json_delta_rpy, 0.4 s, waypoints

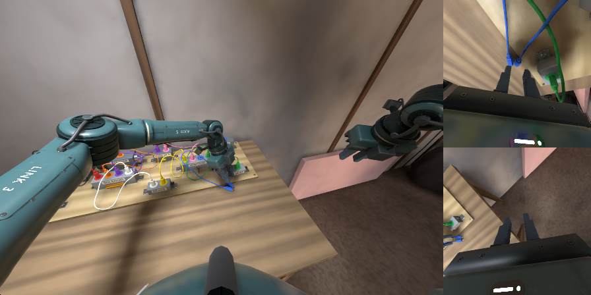R 444 -383 214, 42 -10 -90, -26 -97 -1, 26. L 502 -30 56, -17 -30 -94, 86 -51 0, 26. Base. Head 0 38. Camera 115 0 506, 79 0 -62, 0 -100 0

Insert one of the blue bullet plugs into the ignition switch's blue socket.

{"right": {"position": {"x": 0.3, "y": 0.1, "z": -0.3}}, "left": {"position": {"x": -0.2, "y": -3.6, "z": -29.9}, "rotation": {"roll": 0.3, "pitch": -0.3, "yaw": -0.4}, "grip": 0.17}, "base": {"forward": -0.1, "left": 0.1, "turn_left": 0.0}}
